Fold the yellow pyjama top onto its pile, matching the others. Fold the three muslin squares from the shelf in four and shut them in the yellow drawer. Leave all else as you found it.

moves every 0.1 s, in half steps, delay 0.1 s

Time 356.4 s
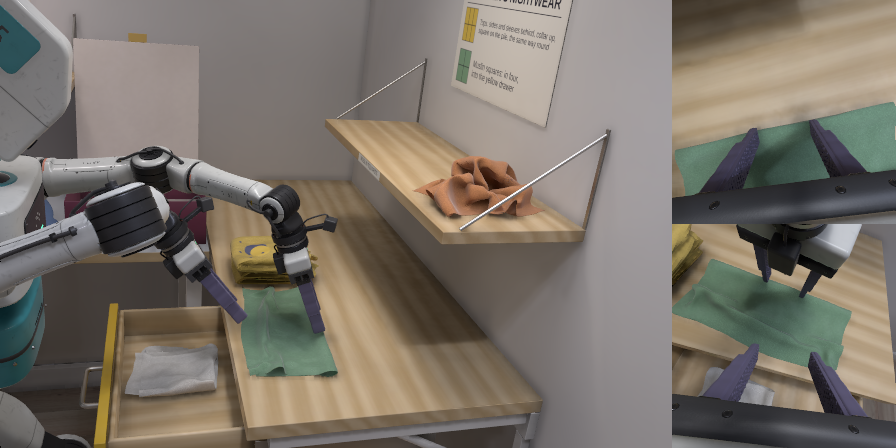C521 R468662534562577513532490406072e439586456 L505673549534594504514500401074e414609579

R529520540514518487500
R526520536514518487504
R522520526511516488500
R516520519509512490500 L500500500
R513516514506508493500
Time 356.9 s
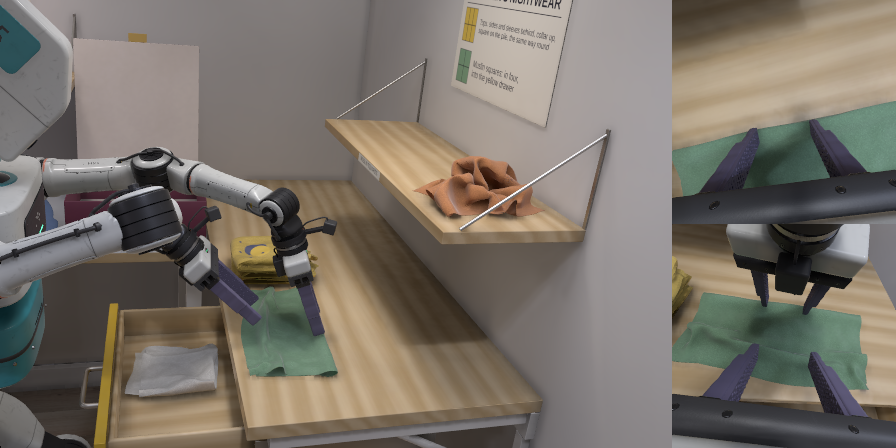C521 R475667543572568510515499401076e440592469 L505674549534594504514500401074e415609579

R512514509
R511516507
R509516506
R507514506
R503514503
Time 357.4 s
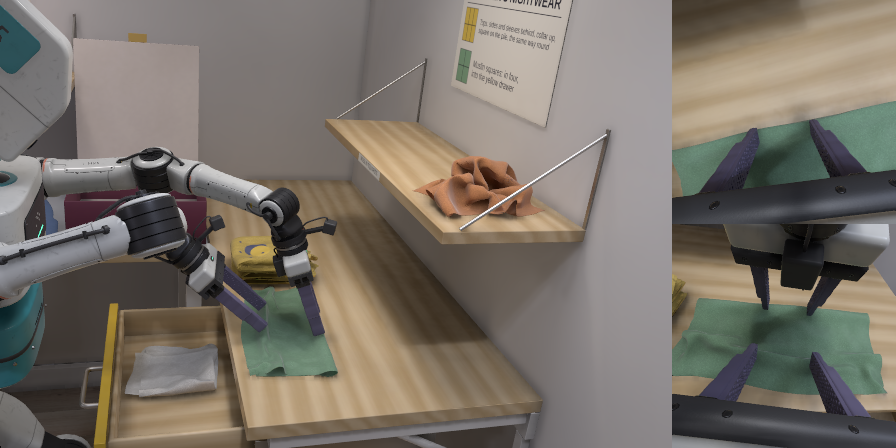C521 R478671546574567510513500401076e441596472 L505674549534594504514500401074e415609579

hold
hold
R500500500
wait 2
R500506500 L500506500
R500512500 L500510500
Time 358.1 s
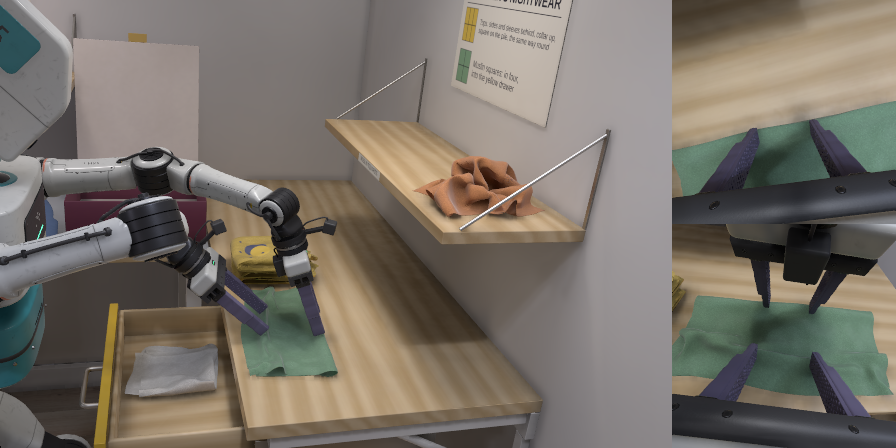C521 R478673546574567510513500401076e441596473 L505674549534594504514500401074e415609579

R500518500 L500516500
R500518500 L500518500
L500516500
L500514502501500502500
L500510502
